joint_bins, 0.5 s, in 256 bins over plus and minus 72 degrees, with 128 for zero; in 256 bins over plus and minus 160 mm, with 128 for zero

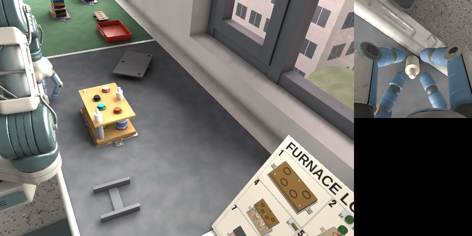R joints 36 -116 20 106 0 54 -1, 255 275 28, 0 0 -100, 15 99 0, 40, tips 0 -29 158, 29 0 158, 0 30 157, -29 0 157. Torso joints 588. Base. Camera 245 -673 667, 40 65 -64, 88 -48 6

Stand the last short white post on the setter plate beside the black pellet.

128 128 128 128 128 128 128 24 128 139 128 118 128 128 128 119 129 138 128 128 128 128 128 128
